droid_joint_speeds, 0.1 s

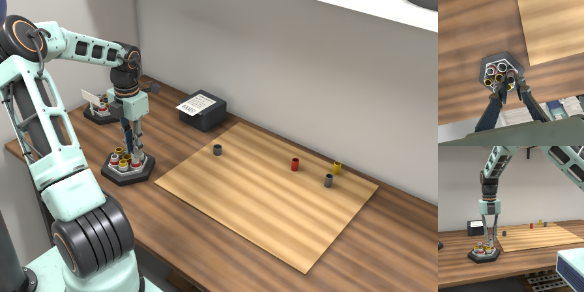R joints -81 45 -55 99 42 59 11, 403 345 97, 0 0 -100, 1 -100 0, 20. Torso joints 298. Base. Camera -261 -518 907, 61 51 -60, 65 -76 1

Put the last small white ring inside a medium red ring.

[0.05, 0.08, 0.09, 0.03, 0.07, -0.11, -0.04, 0.89, 0.000, 0.000, 0.000, 0.00]
